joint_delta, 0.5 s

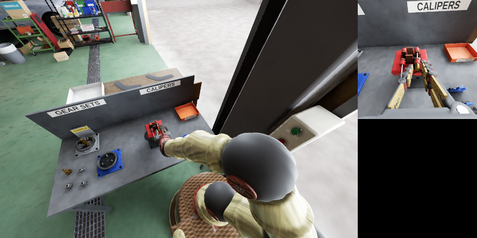R joints -26 -35 72 111 45 -26 152, 517 146 218, 80 5 -59, 6 -100 0, 26. Torso joints 244. Camera 45 168 928, 58 -20 -79, -32 -95 0

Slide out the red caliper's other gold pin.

R500500500500500500500474
